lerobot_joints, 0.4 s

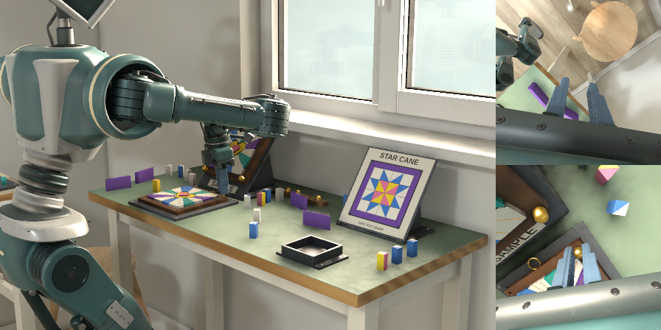R joints 77 29 -93 107 -109 86 -78, 418 -84 43, 9 -5 -100, -39 -92 1, 13. L joints 87 99 -84 130 -87 92 -21, 290 398 155, 0 -1 -100, 80 60 -1, 28. Torso joints 352. Base. Camera -763 -1481 572, 65 72 -25, 74 -68 -2
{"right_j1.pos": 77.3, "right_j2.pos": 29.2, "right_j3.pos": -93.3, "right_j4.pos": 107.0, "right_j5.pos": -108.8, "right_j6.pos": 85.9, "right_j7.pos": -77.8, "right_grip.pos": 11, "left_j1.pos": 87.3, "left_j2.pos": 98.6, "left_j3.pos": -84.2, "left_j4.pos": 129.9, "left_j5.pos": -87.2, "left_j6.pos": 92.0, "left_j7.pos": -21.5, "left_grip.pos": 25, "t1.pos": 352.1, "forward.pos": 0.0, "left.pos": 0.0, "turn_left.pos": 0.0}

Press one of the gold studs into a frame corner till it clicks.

{"right_j1.pos": 77.1, "right_j2.pos": 29.1, "right_j3.pos": -93.4, "right_j4.pos": 106.6, "right_j5.pos": -109.0, "right_j6.pos": 85.6, "right_j7.pos": -78.1, "right_grip.pos": 0, "left_j1.pos": 87.3, "left_j2.pos": 98.6, "left_j3.pos": -84.2, "left_j4.pos": 129.9, "left_j5.pos": -87.2, "left_j6.pos": 92.0, "left_j7.pos": -21.5, "left_grip.pos": 25, "t1.pos": 352.1, "forward.pos": -0.2, "left.pos": 0.0, "turn_left.pos": 0.0}
